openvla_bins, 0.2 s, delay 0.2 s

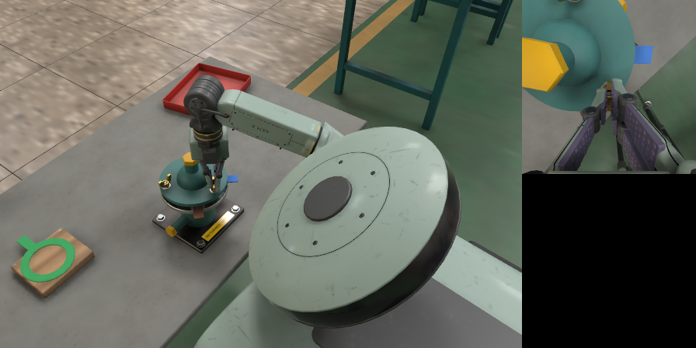R -114 16 1137, 0 70 71, 100 -7 7, 4. Base. Camera 1004, 0 -70 -71

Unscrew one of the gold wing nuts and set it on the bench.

128 128 128 128 128 128 38 128 128 128
